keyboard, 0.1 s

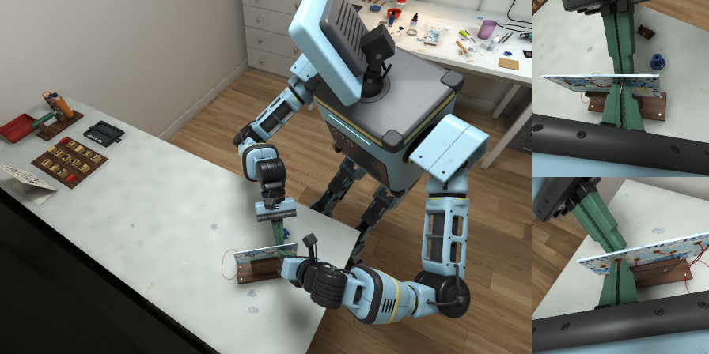R 5 793 388, 11 71 -70, -99 0 -15, 1. L 14 793 347, -46 62 64, 86 49 13, 4. Base. Camera 1741, -3 78 62, 100 4 0

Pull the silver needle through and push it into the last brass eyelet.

R> x1 L> x4
